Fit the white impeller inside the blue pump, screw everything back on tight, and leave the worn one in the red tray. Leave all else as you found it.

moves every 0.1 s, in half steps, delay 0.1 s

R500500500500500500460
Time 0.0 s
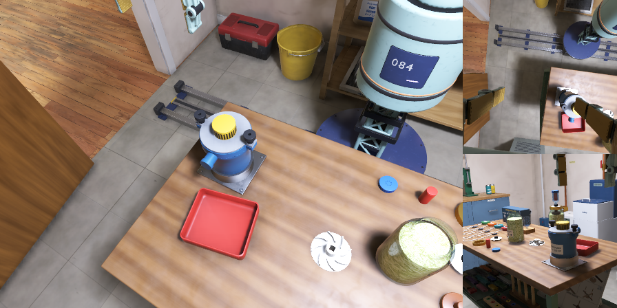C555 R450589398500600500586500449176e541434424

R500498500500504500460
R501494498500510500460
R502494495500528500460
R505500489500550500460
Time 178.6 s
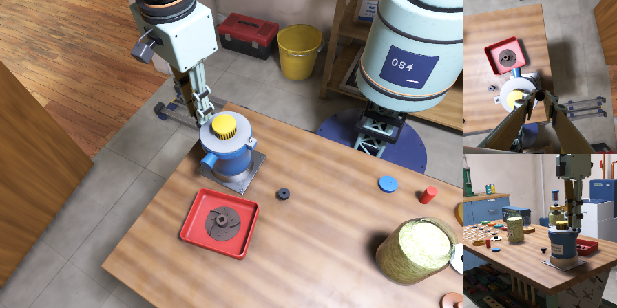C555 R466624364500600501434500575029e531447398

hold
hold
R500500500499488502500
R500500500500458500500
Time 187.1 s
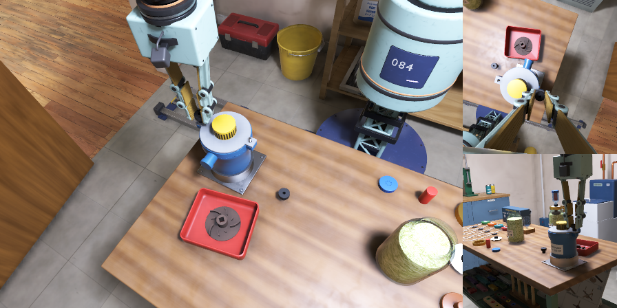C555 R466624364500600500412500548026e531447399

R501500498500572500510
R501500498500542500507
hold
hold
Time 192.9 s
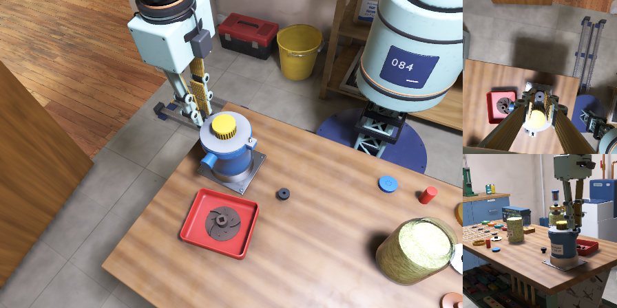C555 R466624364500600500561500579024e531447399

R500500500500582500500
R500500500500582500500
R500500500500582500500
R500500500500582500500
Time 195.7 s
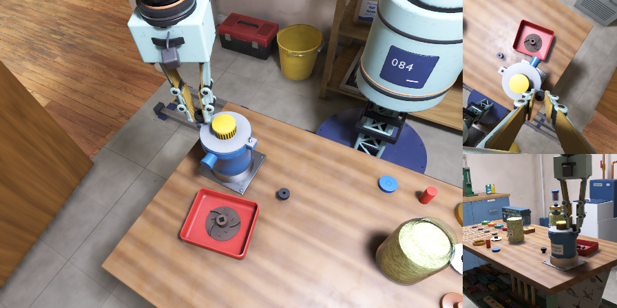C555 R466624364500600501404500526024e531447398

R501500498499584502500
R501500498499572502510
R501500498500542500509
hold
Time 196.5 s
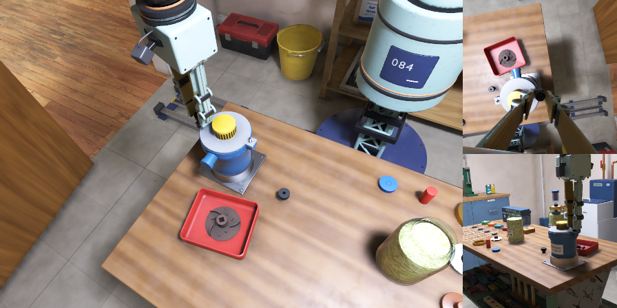C555 R466624364500600500429500570033e531447398

R500500500500420500500
R500500500498418499500
R500500500498418499500
R499500502500418500500
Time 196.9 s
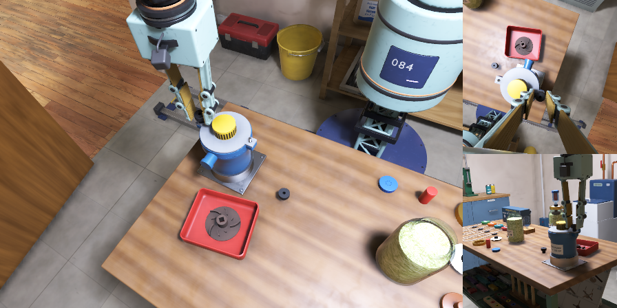C555 R467624364500600500402500519033e531447399

R500500500500418500500
R500500500500418500500
R500500500500418500500
R500500500500418500500
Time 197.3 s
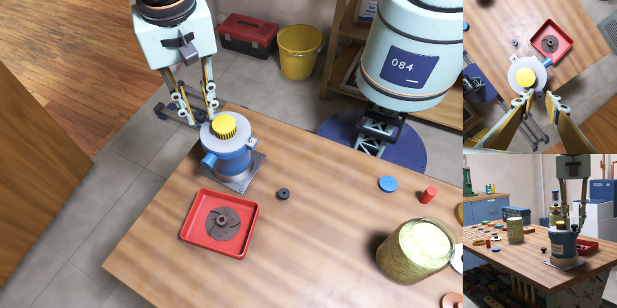C555 R466624364500600500409500459033e531447399

R500500500500418500500
R500500500500418500500
R500500500500418500500
R500500500500418500500
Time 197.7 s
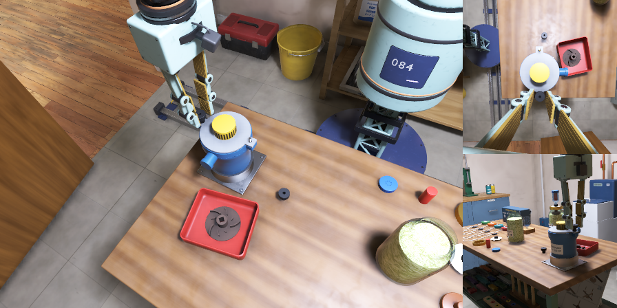C555 R466625364500600500450500414033e531447399

R500500500500418500500
R500500500500418500500
R500500500500420500500
R500500500500418500500
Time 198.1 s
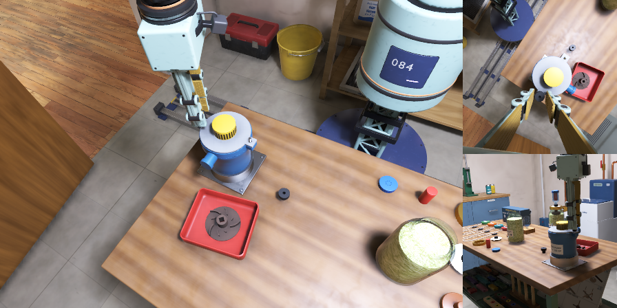C555 R466624364500600500508500400033e531447399

R500500500500418500467
R500500500500440500500
R500500500500472500500
hold
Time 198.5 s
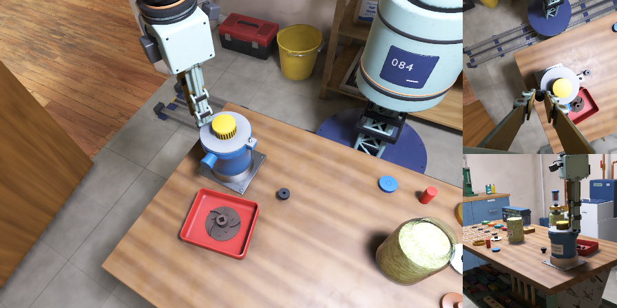C555 R466625364500600500555500416026e531447399

hold
hold
R499498497500536500500
R499498497500570500500
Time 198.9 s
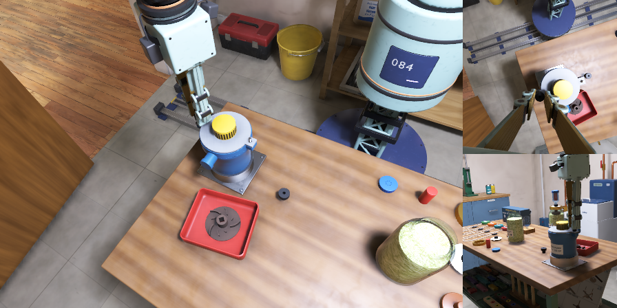C555 R466625364500600500548500412025e531447399

R499498497500584500500
R501498498500584500500
R500498500500586500500
R500498500500586500500
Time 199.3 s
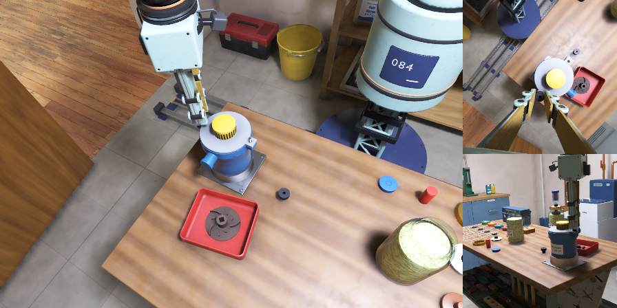C555 R466625364500600500488500401025e531447399

R500498500500584500500
R500498500500582500500
R500498500500584500500
R500498500500584500500
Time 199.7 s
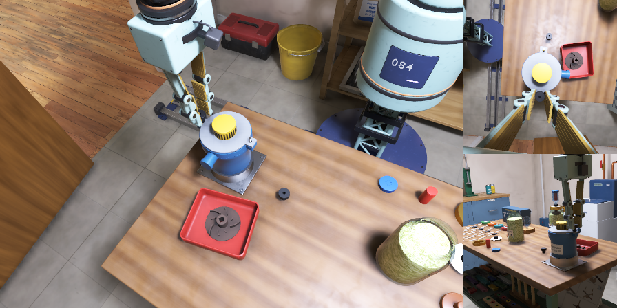C555 R466625364500600500432500426025e531447399

R500498500500582500500
R500500500500500500500
hold
hold
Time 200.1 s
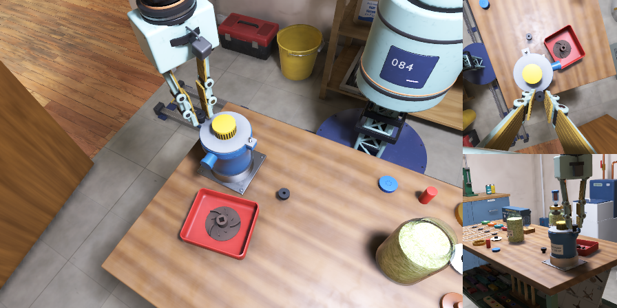C555 R466625364500600500422500438025e531447399

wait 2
R500500500500506500500
R500500500500534500500
R500500500500568500500
R500500500500584500500
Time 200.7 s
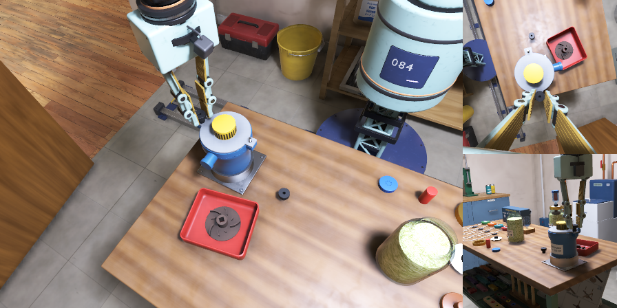C555 R466625364500600500413500450025e531447399

R500500500500586500500
R500500500500586500500
R500500500500580500510
R502500501500550500500
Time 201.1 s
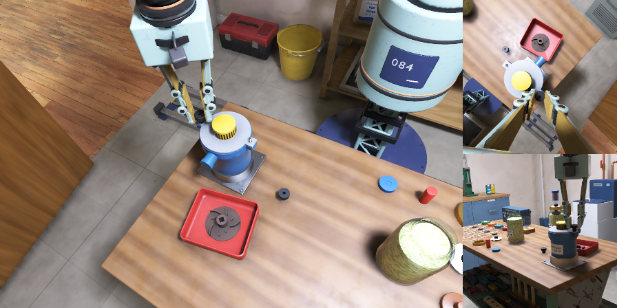C555 R466625364500600500401500510025e531447399

R502500501500520500500
hold
hold
hold
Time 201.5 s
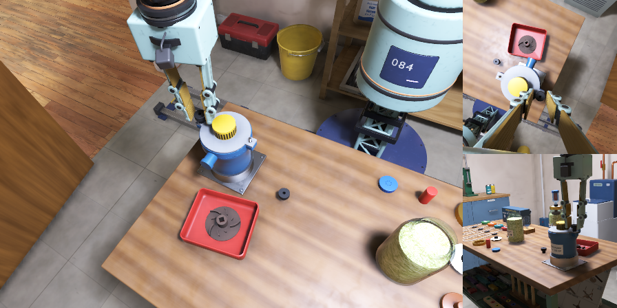C555 R467625364500600500403500525037e531447399

R500484500
R501470498500496500500
R504458495500476500500
R513458490500454500500
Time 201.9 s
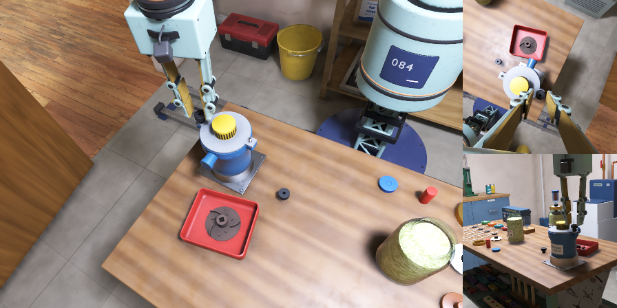C555 R467619363500600500402500518037e534445400

R529468478500432500500
R548480467500420500508
R562494455500416500500
R570502450501414498500
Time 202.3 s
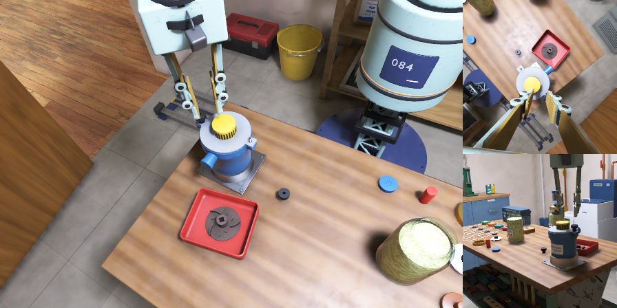C555 R476614357499600500407499464042e542440398

R572510447501414498500
R570514446501416498500
R571518449499416497500
R569526450499414497500
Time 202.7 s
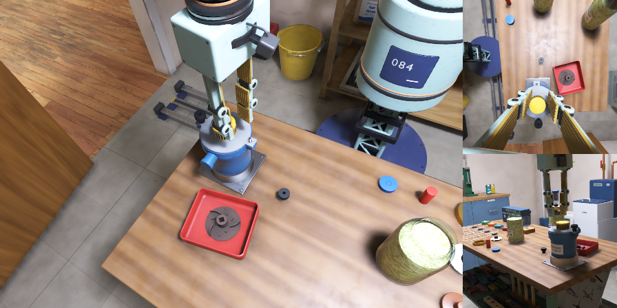C555 R491617346499600501447500415045e549439390

R567538453499414497500
R562546455499416497500
R556556459497416497500
R549564465497416497500
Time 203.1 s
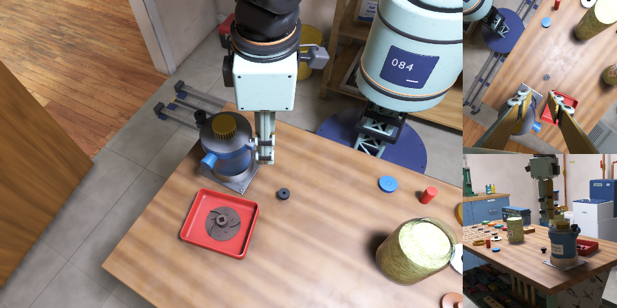C555 R505627336499600501508501400045e551443380

R537574471499414497500
R529580478499414497500
R519576487496416498500
R511568494496418498500
